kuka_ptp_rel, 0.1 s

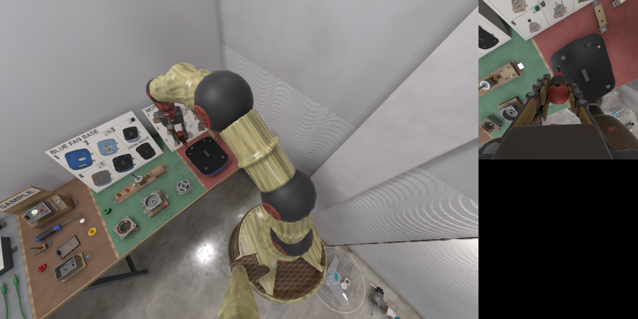R joints -26 21 24 75 0 59 28, 617 289 1045, 0 1 -100, -4 -100 -1, 30. Torso joints 230. Camera 40 173 1704, 47 -16 -87, -32 -95 0

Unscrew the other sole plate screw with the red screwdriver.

PTP_REL {A1 0.08, A2 -0.06, A3 0.03, A4 0.04, A5 0.01, A6 0.00, A7 -12.95}
GRIP(1.2)
